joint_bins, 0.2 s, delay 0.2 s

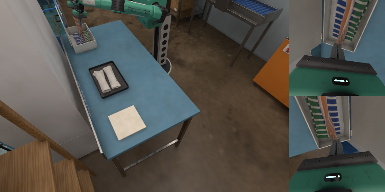R joints 108 42 -99 82 -89 81 -50, 732 -283 222, 31 0 -95, 95 0 31, 2. L joints 112 -1 -109 61 104 -76 -32, 729 -76 223, 30 -1 -95, -95 1 -30, 2. Torso joints 537. Base. Camera 865 1416 967, -28 -53 -80, -88 48 -1

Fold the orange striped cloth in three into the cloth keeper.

125 127 127 126 123 120 128 0 127 126 121 125 126 136 130 13 127 128 128 128
